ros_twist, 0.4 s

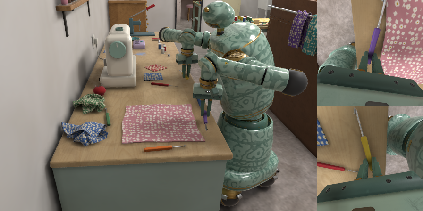R 377 1 178, 0 0 -100, -98 -20 0, 13. L 339 433 174, 0 0 -100, 99 -13 0, 13. Base. Camera 532 1367 686, 0 -89 -46, -100 0 0

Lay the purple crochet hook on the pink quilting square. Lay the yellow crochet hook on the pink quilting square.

right_twist: {linear: {x: 0.098, y: -0.029, z: 0.082}, angular: {x: 0.00, y: 0.00, z: 0.00}}
right_gripper: {position: 0.009}
left_twist: {linear: {x: 0.087, y: 0.000, z: 0.083}, angular: {x: 0.00, y: 0.02, z: 0.00}}
left_gripper: {position: 0.009}
cmd_vel: {linear: {x: 0.000, y: 0.000}, angular: {z: 0.000}}
